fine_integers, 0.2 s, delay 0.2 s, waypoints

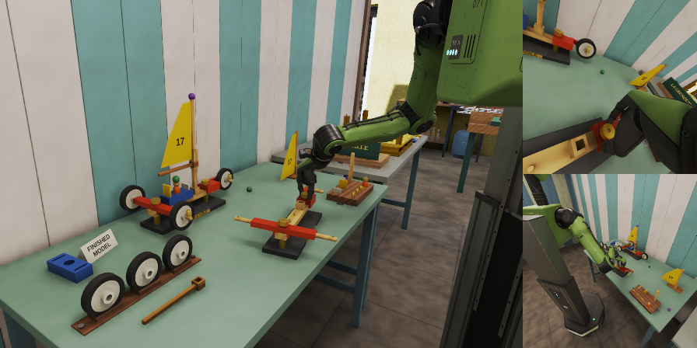R 284 -425 101, -3 2 -100, 24 -97 -2, 17, tips 12 26 124, 18 70 126, 7 45 70, -10 41 62. Base. Camera 514 595 493, -8 -95 -31, -100 7 3
28389,-42523,10059,-30987,-3762,389,1687,1179,2565,12434,1833,7028,12569,669,4475,6970,-999,4140,6200,0,0,0

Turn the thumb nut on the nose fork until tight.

28434,-42498,10087,-30970,-3783,295,0,506,4114,12396,2765,5517,12373,668,4472,6890,-997,4139,6167,22,0,3
